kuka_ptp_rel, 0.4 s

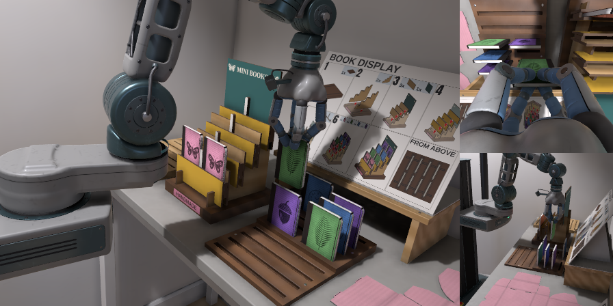R joints 11 -4 6 108 0 66 -61, 561 -73 218, 1 0 -100, 59 81 0, 12, tips 0 -16 156, 15 0 157, 0 15 157, -15 0 157. Torso joints 592. Base. Camera 2 -690 492, 50 79 -36, 86 -51 8

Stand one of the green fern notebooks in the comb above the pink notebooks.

PTP_REL {A1 -4.12, A2 -1.39, A3 -14.20, A4 2.21, A5 -0.10, A6 11.98, A7 5.61}
GRIP(0.0)
